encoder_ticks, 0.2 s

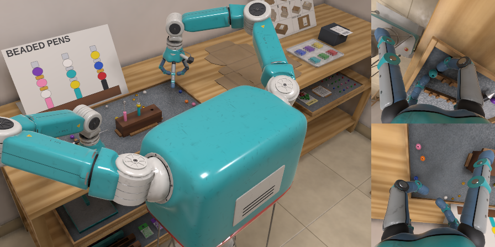R joints 110 58 -100 91 114 -78 0, 512 -226 147, 0 0 -100, 65 76 0, 22, tips 0 -19 110, 94 0 111, 0 16 110, -92 0 112. L joints 94 65 -98 125 -91 67 150, 376 219 18, -1 -1 -100, 31 95 -1, 24, tips 0 19 111, 92 0 112, 0 -19 111, -96 0 108. Torso joints 335. Base. Camera -418 564 930, 56 -52 -65, -65 -76 6
3305,2707,910,3083,3340,1165,2048,22,0,-19,110,94,0,111,0,16,110,-92,0,112,3114,2783,938,3471,1015,2805,3752,24,0,19,111,92,0,112,0,-19,111,-96,0,108,335,0,0,2048

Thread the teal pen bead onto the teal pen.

3305,2707,910,3083,3340,1165,2048,24,0,-19,111,97,0,107,0,19,111,-97,0,108,3113,2783,937,3470,1015,2805,3751,17,0,14,111,96,0,108,0,-14,111,-98,0,107,335,0,0,2048
